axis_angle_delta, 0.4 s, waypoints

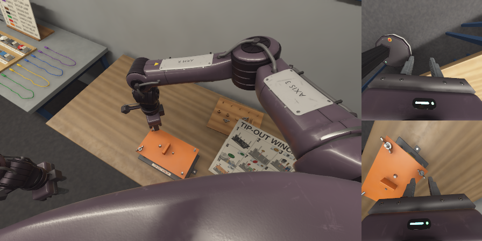R 465 42 1005, 1 0 -100, 99 12 1, 33. L 287 419 960, 0 -1 -100, 95 32 0, 41. Base. Head -10 60. Camera 121 -7 1613, 49 -9 -87, -17 -98 0

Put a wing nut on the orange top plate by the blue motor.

right position: 1.4 -15.5 -0.2; rotation: 0.00 0.00 -1.00 14.7; gripper: 3.0
left position: 0.0 -0.1 0.0; rotation: 0.98 -0.03 0.19 0.1
base: 0.0 0.0 0.0
